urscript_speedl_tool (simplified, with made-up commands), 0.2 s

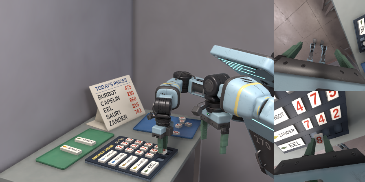R 120 680 1376, 1 100 0, 58 0 81, 27. L 263 492 1043, 0 100 0, -34 0 94, 110. Base. Camera 741, 0 28 96, 100 0 0

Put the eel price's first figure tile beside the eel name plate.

right: speedl(in_tool([-0.013, -0.079, 0.031, -0.02, 0.02, -0.44]), a=5)
right: rq_move(206)
left: speedl(in_tool([0.000, 0.000, 0.000, 0.00, 0.00, 0.00]), a=5)
left: rq_move(0)
set_base([0.000, 0.000, 0.00])
